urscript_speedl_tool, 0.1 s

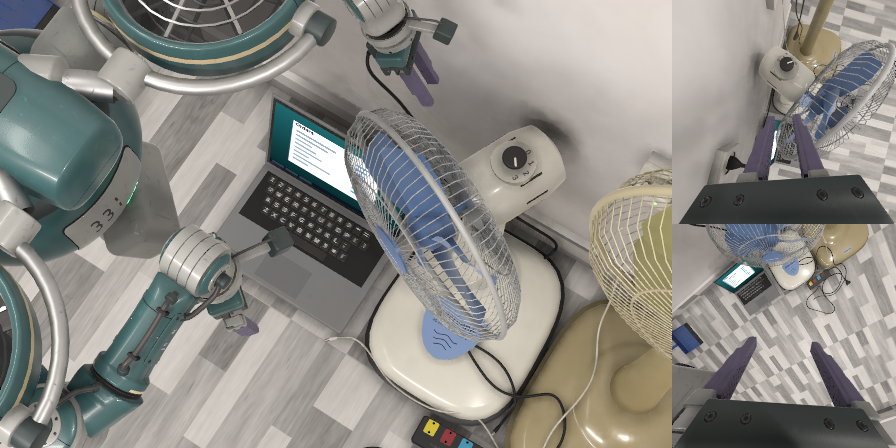R -193 1312 341, 5 99 10, 33 8 -94, 80. L 49 1468 682, 35 93 -15, -23 -7 -97, 25. Camera 2172, -5 95 31, 100 6 0

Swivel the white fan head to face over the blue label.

speedl(in_tool([0.000, 0.000, 0.000, 0.00, 0.00, 0.00]), a=5) # right
rq_move(0) # right
speedl(in_tool([-0.100, -0.065, 0.177, 0.20, 0.33, 0.19]), a=5) # left
rq_move(255) # left
